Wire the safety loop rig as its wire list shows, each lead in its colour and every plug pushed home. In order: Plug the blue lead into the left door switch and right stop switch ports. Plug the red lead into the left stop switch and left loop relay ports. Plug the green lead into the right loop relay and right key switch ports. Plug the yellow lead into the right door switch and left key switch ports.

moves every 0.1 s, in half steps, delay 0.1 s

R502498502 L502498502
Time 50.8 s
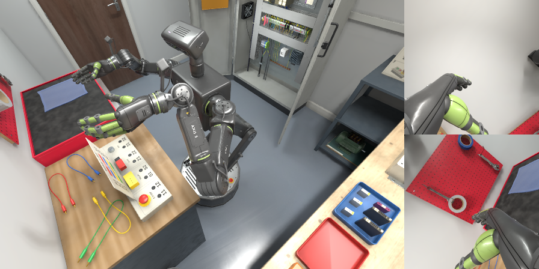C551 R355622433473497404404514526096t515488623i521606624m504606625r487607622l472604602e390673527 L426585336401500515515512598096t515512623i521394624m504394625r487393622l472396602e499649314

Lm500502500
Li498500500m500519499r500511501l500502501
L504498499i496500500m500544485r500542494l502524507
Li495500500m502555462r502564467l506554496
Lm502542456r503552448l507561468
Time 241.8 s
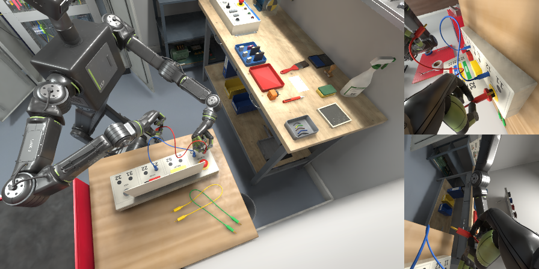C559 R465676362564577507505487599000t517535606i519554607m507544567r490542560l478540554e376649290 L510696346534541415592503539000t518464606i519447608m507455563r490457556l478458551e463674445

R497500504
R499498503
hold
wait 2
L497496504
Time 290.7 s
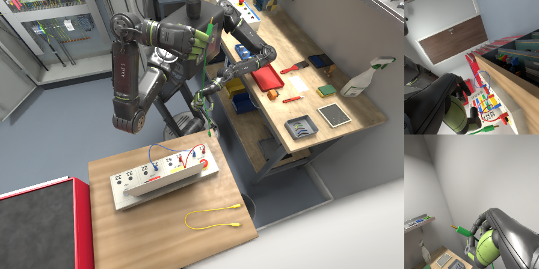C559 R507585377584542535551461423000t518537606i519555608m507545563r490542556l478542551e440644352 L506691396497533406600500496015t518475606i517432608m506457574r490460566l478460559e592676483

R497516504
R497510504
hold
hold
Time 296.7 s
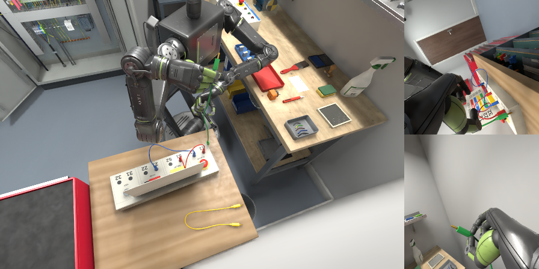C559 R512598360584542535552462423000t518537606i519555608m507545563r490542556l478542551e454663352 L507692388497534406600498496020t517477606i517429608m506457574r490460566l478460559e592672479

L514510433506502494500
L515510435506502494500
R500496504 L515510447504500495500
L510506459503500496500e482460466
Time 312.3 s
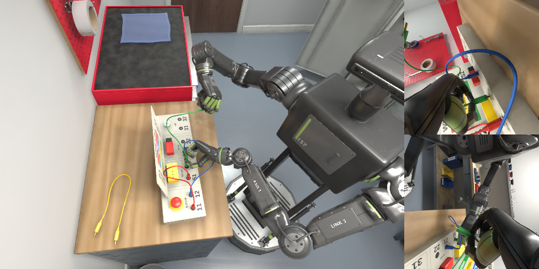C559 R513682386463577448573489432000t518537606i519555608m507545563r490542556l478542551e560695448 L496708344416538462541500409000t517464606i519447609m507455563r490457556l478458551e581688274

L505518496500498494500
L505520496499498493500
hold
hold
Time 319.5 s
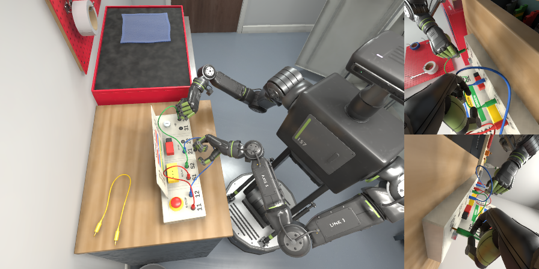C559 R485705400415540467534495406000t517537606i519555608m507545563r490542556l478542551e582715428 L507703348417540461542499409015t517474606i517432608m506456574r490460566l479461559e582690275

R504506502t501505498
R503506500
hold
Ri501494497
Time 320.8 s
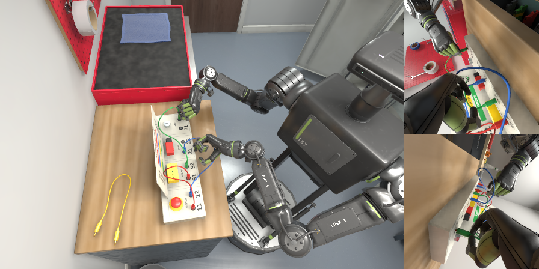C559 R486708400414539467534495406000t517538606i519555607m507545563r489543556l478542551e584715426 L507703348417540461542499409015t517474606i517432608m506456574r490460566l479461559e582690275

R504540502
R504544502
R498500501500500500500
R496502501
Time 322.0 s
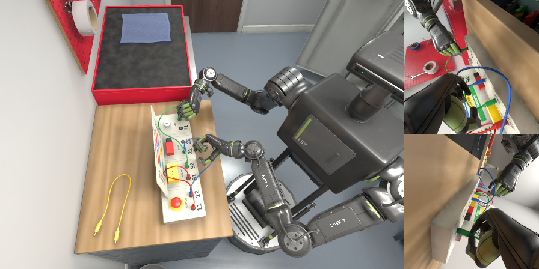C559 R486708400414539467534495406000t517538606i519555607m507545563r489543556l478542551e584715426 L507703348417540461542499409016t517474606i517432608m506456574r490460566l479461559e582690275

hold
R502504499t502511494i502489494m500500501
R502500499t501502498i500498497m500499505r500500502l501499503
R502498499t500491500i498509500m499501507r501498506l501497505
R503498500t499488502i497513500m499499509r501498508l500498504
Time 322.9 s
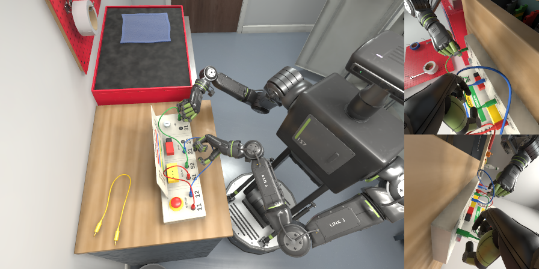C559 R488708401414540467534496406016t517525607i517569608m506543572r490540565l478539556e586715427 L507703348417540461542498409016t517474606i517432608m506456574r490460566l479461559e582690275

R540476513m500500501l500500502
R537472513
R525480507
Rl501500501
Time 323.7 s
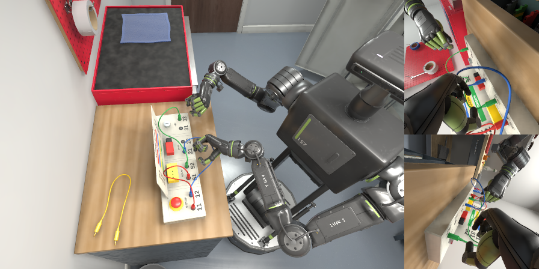C559 R497703404414540467534495406016t517525606i517568608m506543574r490540566l479539559e593714428 L507703348417540461542498409016t517474606i517432608m506456574r490460566l479461559e582690275

R506486500 L506488498
R508474501 L510476496
R509460495 L517462496500502500500
R504446486499502498500 L523450493500506500500
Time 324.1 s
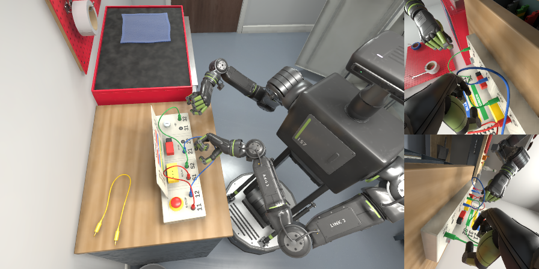C559 R498700404414540467534496406016t517525606i517568608m506543574r490540566l479539559e592713429 L508700348417540461542499409016t517474606i517432608m506456574r490460566l479461559e582689275

R492436470 L532440494500516503500
R479430452499504498500 L537436491501526504500
R461432431497504497500 L540444492501538504500
R447438414497506497500 L540452494500546506500
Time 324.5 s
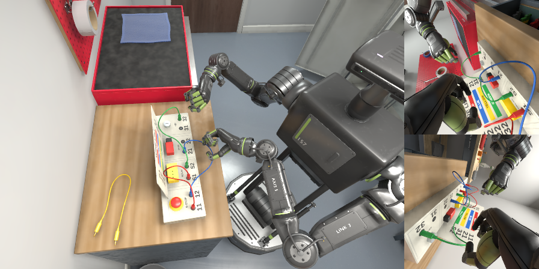C559 R494686397414541469531494405016t517525606i517568608m506543574r490540566l479539559e585711433 L515688347411539474528500404016t517474606i517432608m506456574r490460566l479461559e581684268

R437444406497506497500 L540460497500552506500
R436444405496506498500 L538466499501554507500e523424419
R434446406495508497500 L533472498501548507500e519420436
R432452406495510494500 L527476498500538506500e515428453
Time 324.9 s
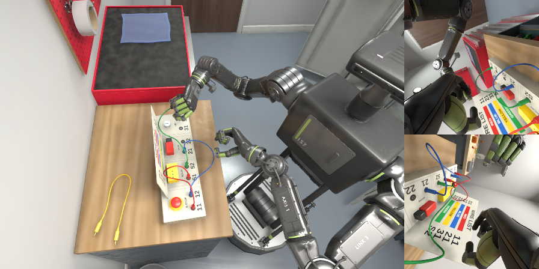C559 R480674377414543472527491404016t517525606i517568608m506543574r490540566l479539559e563705438 L522679348406534509491500400016t517474606i517432608m506456574r490460566l479461559e586671251

R427460407491516489500 L520484499500526503500e508444472
R424468409488524486500e394460460 L513490500500516500500e503462485
R420480413484532482500e403478431 L506494500500508500500
R418488418480538480500e415492407 L504496499
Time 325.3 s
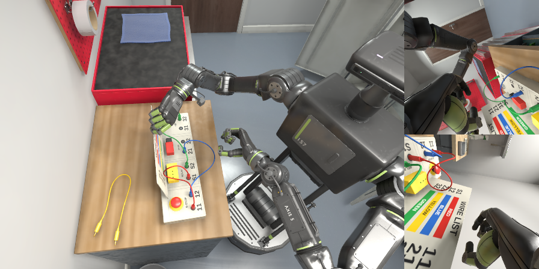C559 R464667358415549482511483402016t517525606i517568608m506543574r490540566l479539559e538695434 L526676349409533525474500404016t517474606i517432608m506456574r490460566l479461559e588659244

R429494427483536480500e432502400
R443494441486530483500
R462496459490520488500
R478498474492512494500
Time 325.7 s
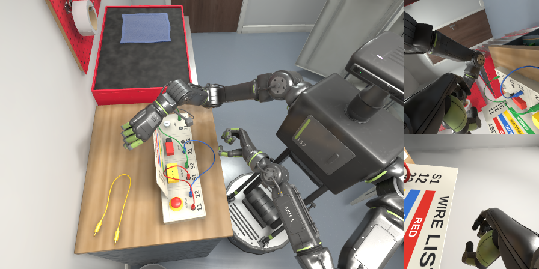C559 R449667344420560497483472405016t517525606i517568608m506543574r490540566l479539559e523693415 L526676348409533525473500404016t517474606i517432608m506456574r490460566l479461559e588658243

R490500488496506498500
R499500496500502500500
hold
hold
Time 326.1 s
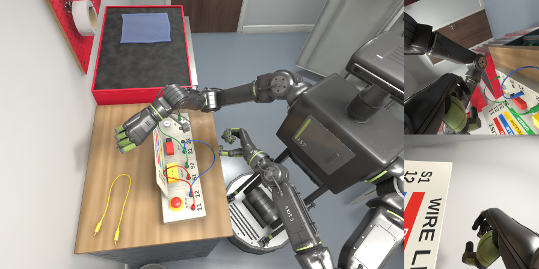C559 R446667342421561499479471407016t517525606i517568608m506543574r490540566l479539559e521694409 L526676349409533525473500404016t517474606i517432608m506456574r490460566l479461559e588659244

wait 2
B501503500
B503512500
R505496496 B505524501
B508537501
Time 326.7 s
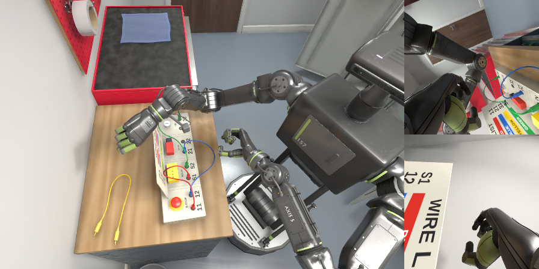C559 R447667341421561498479471407016t517525606i517568608m506543574r490540566l479539559e522694407 L526676348409533525473499404016t517474606i517432608m506456574r490460566l479461559e589659242

B510547501
B512555501
B513560502
L501498507500502500500 B513562502
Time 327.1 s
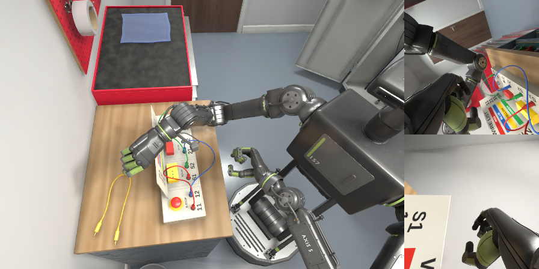C559 R455667321421561498480471407016t517525606i517568608m506543574r490540566l479539559e529693388 L534676328409532525474500404016t517474606i517432608m506456574r490460566l479461559e598659223

B513560501
L501498504 B512556501
B511550501
B509542501
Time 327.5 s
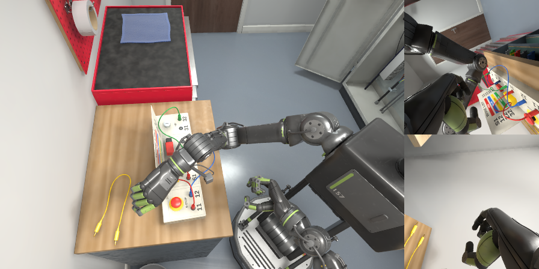C559 R465667296421561498480471406016t517525606i517568608m506543574r490540566l479539559e539694364 L545676303409532525473500404016t517474606i517432608m506456574r490460566l479461559e607658199

B507531501
B504518501
L499500508
hold
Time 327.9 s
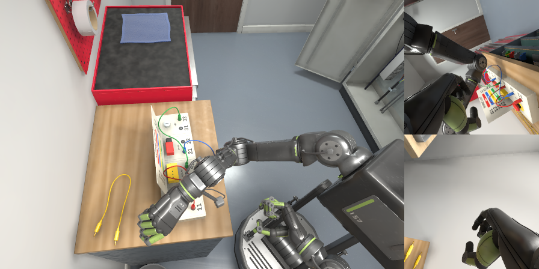C559 R472666281421561498480471406016t517525606i517568608m506543574r490540566l479539559e545694350 L551676288409532525474500404016t517474606i517432608m506456574r490460566l479461559e613658185

hold
hold
hold
hold
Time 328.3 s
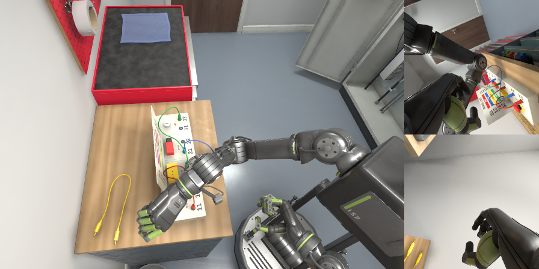C559 R470667283421561498480471407016t517525606i517568608m506543574r490540566l479539559e545694350 L550676291409533525474500404016t517474606i517432608m506456574r490460566l479461559e613658186

hold
hold
hold
hold
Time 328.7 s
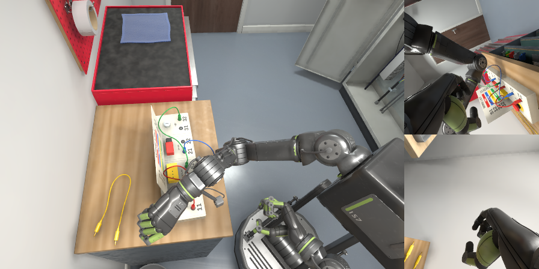C559 R471667282421561498480471406016t517525606i517568608m506543574r490540566l479539559e545694350 L550676289409533525474500404016t517474606i517432608m506456574r490460566l479461559e613658185

R499504498497504497500
R490510498495510494500
R479522500491520489500
R467536502487530482500
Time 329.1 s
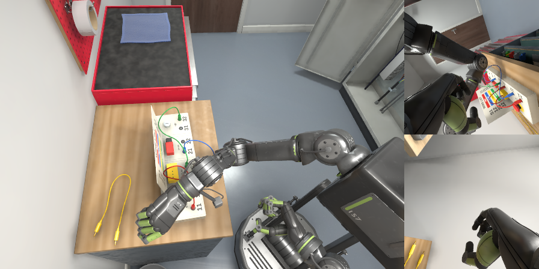C559 R470668282422563499476470408016t517525606i517568608m506543574r490540566l479539559e545694348 L550676290409533525474500404016t517474606i517432608m506456574r490460566l479461559e613658185

R456550504482540476500
R446558505479546473500
R441562506478550471500
R440562507477552470500
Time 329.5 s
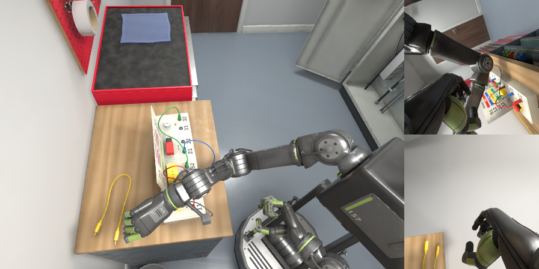C559 R460680284436576510447465423016t517525606i517568608m506543574r490540566l479539559e545698338 L550676290409533525474500404016t517474606i517432608m506456574r490460566l479461559e613658185

R438564508477552470500
R441564509477552470500
R447566509478552471500
R455568510476552473500
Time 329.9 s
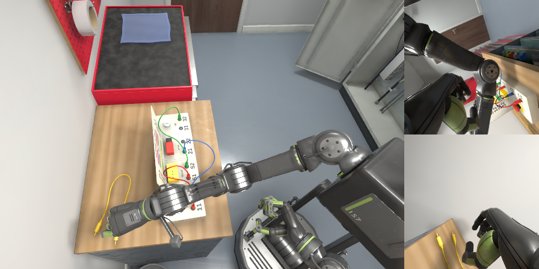C559 R448695286461591516415471456016t517525606i517568608m506544574r490540566l479539559e543695323 L550676290409533525474500404016t517474606i517432608m506456574r490460566l479461559e613658185

R468570512475552471500
R478570511478550471500
R489562509481544474500
R497550508483536480500
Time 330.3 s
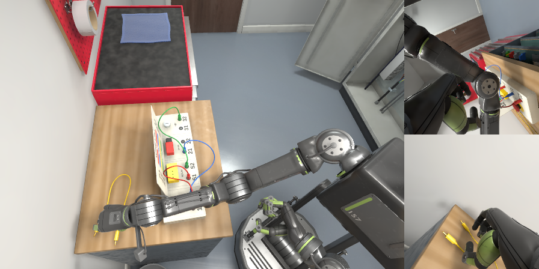C559 R441711288487599510401487496016t517525606i517568608m506544574r490540566l479539559e539687313 L550676290409533525474500404016t517474606i517432608m506456574r490460566l479461559e613658185

R500534506488526486500
R501518504493516492500
R501506502497506497500
hold
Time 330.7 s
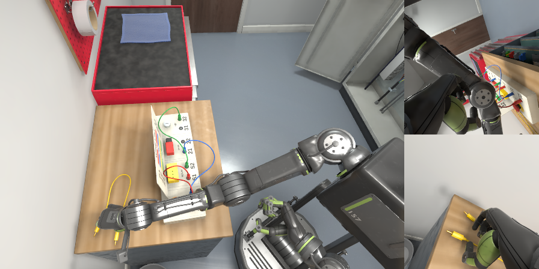C559 R440720289500600502401499517016t517525606i517568608m506544574r490540566l479539559e537681310 L550676290409533525474500404016t517474606i517432608m506456574r490460566l479461559e613658185

hold
hold
hold
R506496500
R506494500
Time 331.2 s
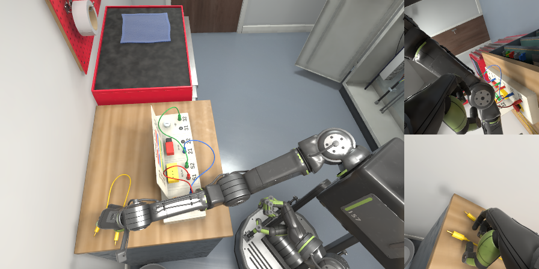C559 R440720289500600502402500517016t517525606i517568608m506544574r490540566l479539559e537681310 L550676290409533525474500404016t517474606i517432608m506456574r490460566l479461559e613658185

hold
hold
hold
R503510500t500501500i500499500
R503524500500502500500t500503500i500496499m500500498r500500499l500500499
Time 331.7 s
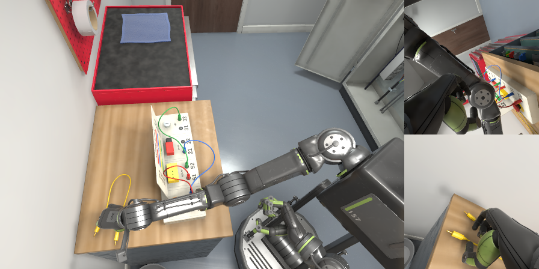C559 R440720289500600502401500517016t517525606i517568608m506543574r490540566l479539559e537681310 L550676290409533525474500404016t517474606i517432608m506456574r490460566l479461559e613658185

R503534500t500501500i500499500m500500501r499500500l500500501
R503534500t500503499i500497499m500500499r500500499l500500499
R503526500t500499500i500499500m500500501r500500501l500500501
R504514502t500502499i500497499m500500499r500500499l500500499
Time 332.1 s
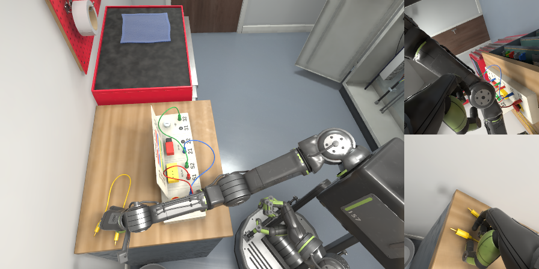C559 R440727289500600502402500518012t517527606i517566607m506543574r490540566l479539559e537681310 L550676290409533525474500404016t517474606i517432608m506456574r490460566l479461559e613658185

R504504502t500501501i500499501m500500501r500500501l500500501
Rt500501500i500499500m500501500r500501500l501500500
Rt501503499i501496499m500500498r500501498l500500498
Rt501505499i501495499m500500497r500500497l501500497
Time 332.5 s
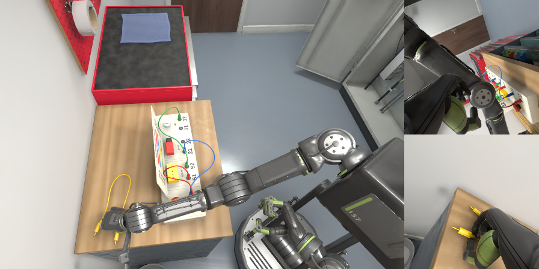C559 R440729289500600501402500518010t517529606i518564607m506543574r490540566l479539559e537681310 L550676290409533525474500404016t517474606i517432608m506456574r490460566l479461559e613658185

Rm500500497r500500497
Rt500504500i500497500m500500497r500500497l501501497
Ri500497500m500500497r500500497
Rt500502500m500500497r500500497l500500498
